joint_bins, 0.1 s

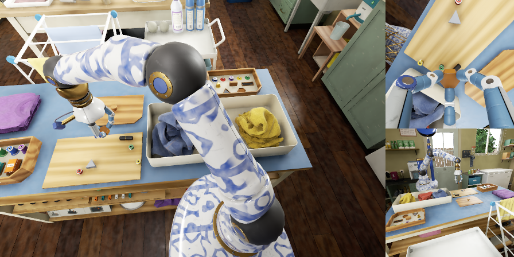R joints -34 39 27 79 -18 66 53, 396 422 176, -1 1 -100, 99 17 0, 26, tips 0 -21 146, 18 10 147, -19 11 146. Torso joints 526. Base. Camera 9 145 737, 54 -5 -84, -10 -100 0

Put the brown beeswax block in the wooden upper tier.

138 122 125 138 132 123 127 21 128 128 128 128 128 128 128 128 128 128 128 128 128
